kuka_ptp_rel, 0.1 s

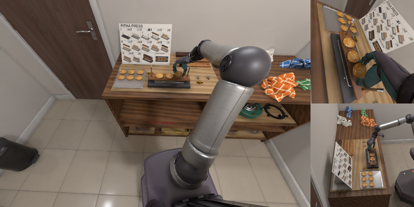R joints 37 33 20 78 25 51 -67, 617 -134 110, 0 0 -100, 84 54 0, 50, tips 15 15 124, 24 80 126, 7 80 125, -10 41 61, -21 40 55. Torso joints 542. Base. Camera 16 139 600, 60 -10 -80, -17 -98 0

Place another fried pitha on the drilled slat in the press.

GRIP(35.3)
